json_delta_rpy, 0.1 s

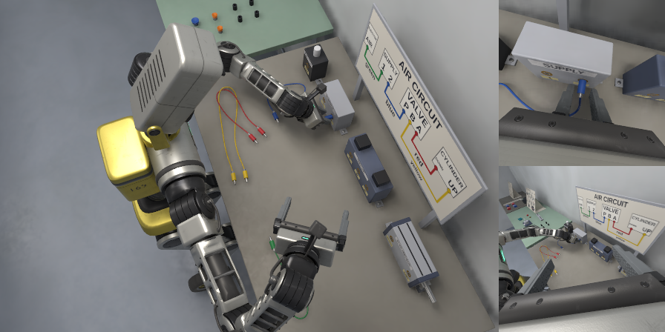R 299 -369 482, 56 68 -47, 80 -60 8, 110. L 553 32 66, 64 -2 -77, -4 -100 0, 30. Base. Camera 102 -599 1364, 11 39 -91, 94 -35 -4

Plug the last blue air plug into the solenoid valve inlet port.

{"left": {"position": {"x": -12.3, "y": 4.5, "z": 9.4}, "rotation": {"roll": -0.1, "pitch": -0.2, "yaw": -2.0}}}
